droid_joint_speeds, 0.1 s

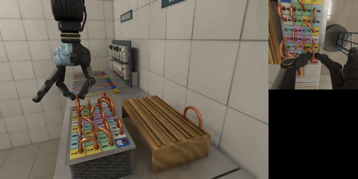R joints 25 62 16 127 -113 16 -84, 483 -76 194, -3 0 -100, -100 0 3, 6, tips 0 -16 176, 30 118 163, 0 14 178, -30 117 164. Torso joints 932. Camera 511 -628 382, 31 89 -32, 94 -33 -2

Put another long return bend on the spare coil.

[0.22, 0.12, 0.21, 0.03, -0.36, 0.29, 0.25, 1.00, 0.000, 0.000, 0.000, 0.000, 0.000, 0.000, 0.000, 0.000, 0.000, 0.000, 0.000, 0.000, -0.001]
